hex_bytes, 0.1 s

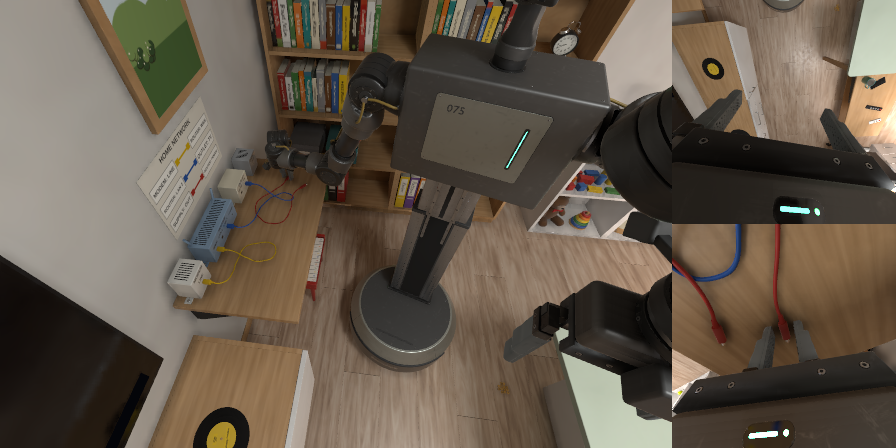R -214 951 1010, 5 99 9, -89 0 45, 28. L 238 333 71, 0 100 0, 91 0 -42, 110. Base. Camera 969, 0 79 62, 100 0 0

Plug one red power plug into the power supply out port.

800800800800800800BF4800800800800800800000800800800
